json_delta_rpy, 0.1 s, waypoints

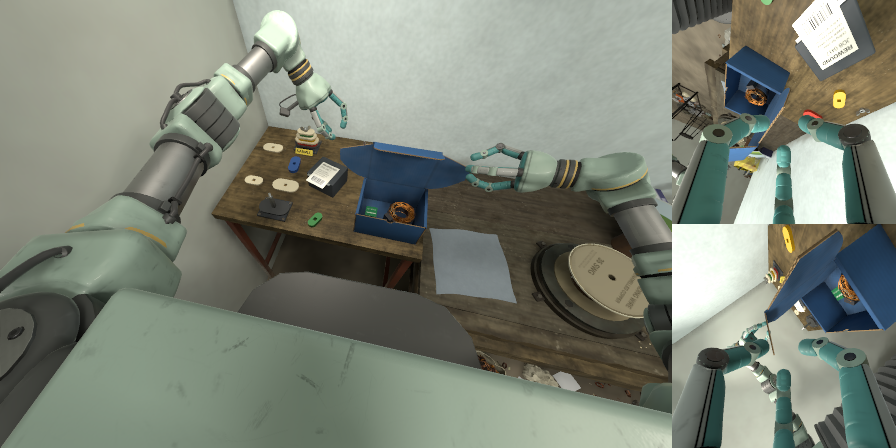R 576 -240 286, 29 89 -34, -90 13 -43, 39, tips 0 -28 146, 24 14 146, -24 13 147. L 665 139 281, -2 -50 -87, 53 73 -43, 38, tips 0 28 147, 24 -14 146, -23 -14 147. Base. Camera 95 13 690, 52 11 -85, 21 -98 0

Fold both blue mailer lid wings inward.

{"right": {"position": {"x": 23.5, "y": -43.5, "z": 1.3}, "rotation": {"roll": -22.8, "pitch": -5.8, "yaw": 20.3}, "grip": 0.28, "thumb": {"thumb_x": 0.0, "thumb_y": 0.5, "thumb_z": 0.1}, "index": {"index_x": 0.7, "index_y": 0.3, "index_z": 0.0}, "middle": {"middle_x": -0.1, "middle_y": 0.0, "middle_z": -0.1}}, "left": {"position": {"x": -0.8, "y": 0.5, "z": 0.6}, "rotation": {"roll": -0.1, "pitch": 0.0, "yaw": 0.6}, "thumb": {"thumb_x": 0.0, "thumb_y": -0.1, "thumb_z": 0.0}, "index": {"index_x": -0.2, "index_y": -0.6, "index_z": 0.2}, "middle": {"middle_x": -0.3, "middle_y": -0.3, "middle_z": 0.1}}, "base": {"forward": -0.1, "left": 0.0, "turn_left": 0.0}}
